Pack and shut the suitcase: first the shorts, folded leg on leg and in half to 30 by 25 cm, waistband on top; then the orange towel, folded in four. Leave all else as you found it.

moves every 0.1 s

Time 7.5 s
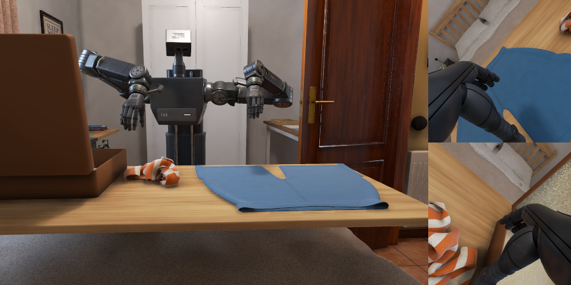C509 R432527507500600500490500400081t513490603i518589604m503590605r489590602l476588586e370468568 L535519534500600500510500600081t513510603i518411604m503410605r489410602l476412586e584502611

R499501501 L499500501
B500501503
B501503512
B502506524
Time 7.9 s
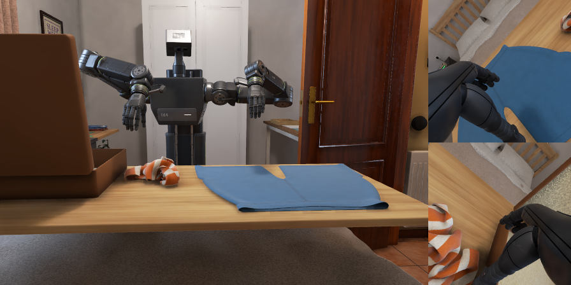C509 R434527506500600500492500400081t513490603i518589604m503590605r489590602l476588586e371468567 L536518534500600500509500600081t513510603i518411604m503410605r489410602l476412586e584502612

B502510536
B503513547
B503516558
B504518567
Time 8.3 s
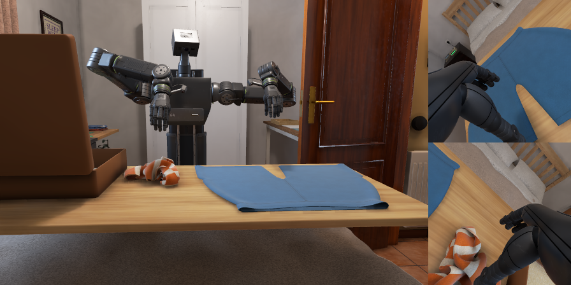C509 R456527503500600500504500400081t513490603i518589604m503590605r489590602l476588586e386468555 L555518544500600500496500600081t513510603i518411604m503410605r489410602l476412586e592502627

B504520573
B504521578
B504522581
R499500502 B505523582
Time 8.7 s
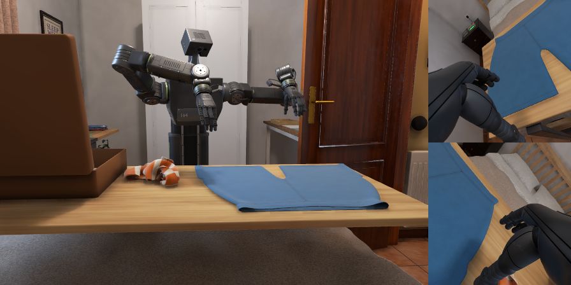C509 R496527504500600500526500403081t513490603i518589604m503590605r489590602l476588586e416468540 L582518565500600500474500597081t513510603i518411604m503410605r489410602l476412586e601502655

B505522582
B504521579
B504520574
L497500501 B504519567
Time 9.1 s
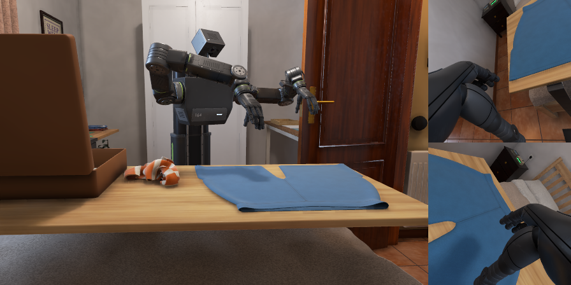C509 R539527516500600500549500413081t513490603i518589604m503590605r489590602l476588586e448468531 L608518597500600500451500587081t513510603i518411604m503410605r489410602l476412586e603502685

B503516559
B502513550
B502510539
B502507527
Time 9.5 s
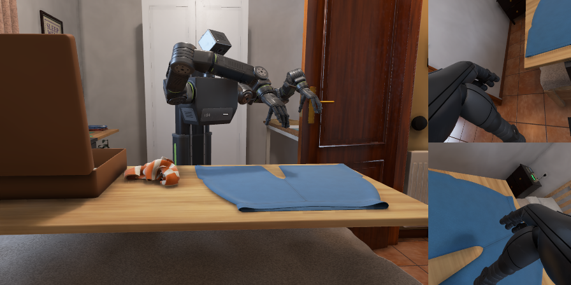C509 R558527526500600500559500420081t513490603i518589604m503590605r489590602l476588586e471468529 L617519615500600500441500580081t513510603i518411604m503410605r489410602l476412586e601502704

B501504514
hold
hold
B500500500
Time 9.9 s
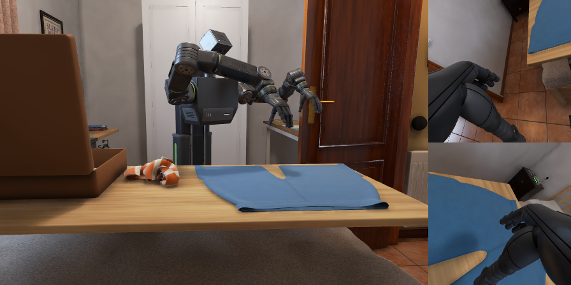C509 R562527528500600500561500421081t513490603i518589604m503590605r489590602l476588586e474468529 L618518618500600500439500579081t513510603i518411604m503410605r489410602l476412586e600502708

R499501501
R501503503503501499500
R502505507508502498500
R503508512515505497500e501503499
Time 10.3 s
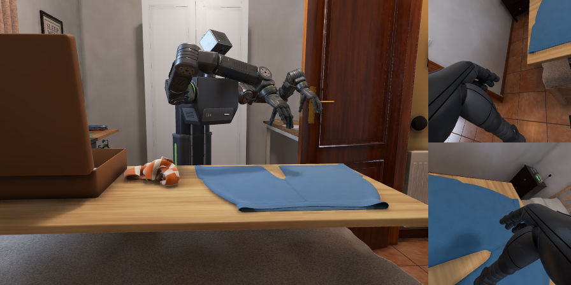C509 R563528529501600505560503420081t513490603i518589604m503590605r489590602l476588586e475469529 L618519618500600500439500579081t513510603i518411604m503410605r489410602l476412586e600502708

R506510517522507495500e501505498
R510510522529510493500e502507498
R514508526536513491500e501511496
R519503528542517489500e501512496
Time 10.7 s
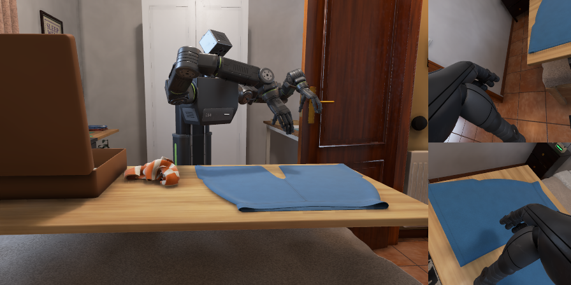C509 R567530538511592538552527419081t513490603i518589604m503590605r489590602l476588586e475472528 L618519618500600500439500579081t513510603i518411604m503410605r489410602l476412586e600502708

R524496529548520487500e501515495
R530486525553525485500e502517495
R535477517558530484500e501521494
R539467504563535483500e501522494
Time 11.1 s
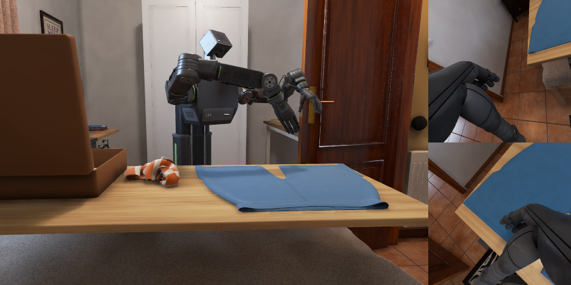C509 R579524547542550576537566435081t513490603i518589604m503590605r489590602l476588586e476477527 L618518618500600500439500579081t513510603i518411604m503410605r489410602l476412586e600502708

R541460486566539482500e500524494
R540456464569544482500e499526494
R536458440572549483500e498526495
R528467416574552485500e499527496
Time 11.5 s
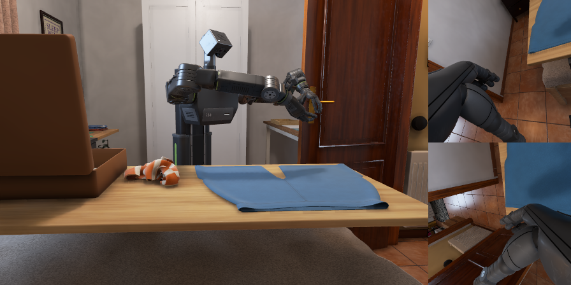C509 R594507534581480555533593485081t513490603i518589604m503590605r489590602l476588586e476486525 L618519618500600500439500579081t513510603i518411604m503410605r489410602l476412586e600502708

R516482397576555487500e500530496
R502500387576555489500e499530497
R489520388576553490500e499529498 Le501496500
R479538397576548491500
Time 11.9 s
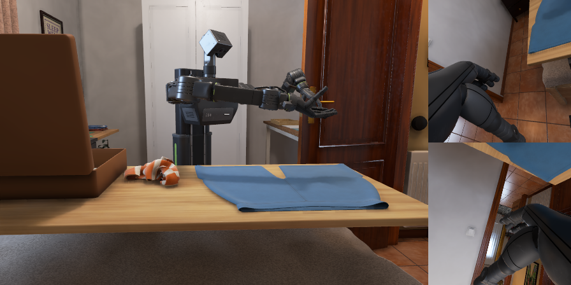C509 R596506495584458467553575539081t513490603i518589604m503590605r489590602l476588586e476496524 L618518618500600500439500579081t513510603i518411604m503410605r489410602l476412586e600502708

R472553412575543492500
R467564427573540492500
R462569439569538492500e500524502
R455568446565538494500e497520502
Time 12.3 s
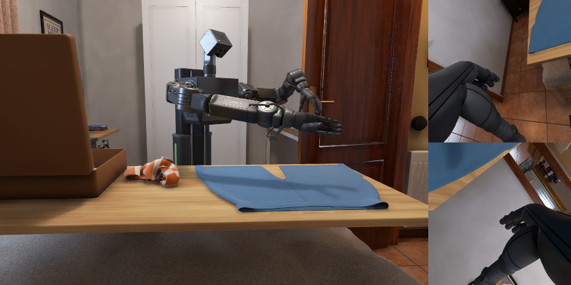C509 R584529468553504415581527552081t513490603i518589604m503590605r489590602l476588586e476505524 L618519618500600500439500579081t513510603i518411604m503410605r489410602l476412586e600502708

R443560451561538497500e491512499
R432546455556537501500e486499496
R423530461551534504500e481489493
R422516472547529506500e479483493
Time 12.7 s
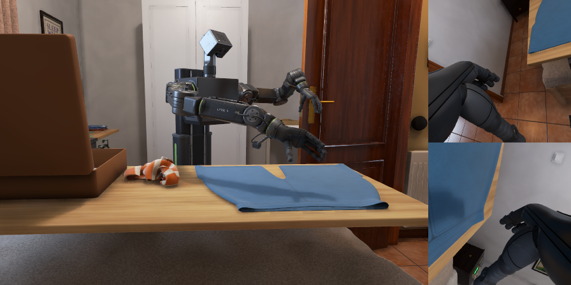C509 R564545454520554418597503526081t513490603i518589604m503590605r489590602l476588586e472508523 L618519618500600500439500579081t513510603i518411604m503410605r489410602l476412586e600502708

R428505484542524505500e477481494
R438498495538518503500e481482494
R450493501532514501500
R462492505526509500500
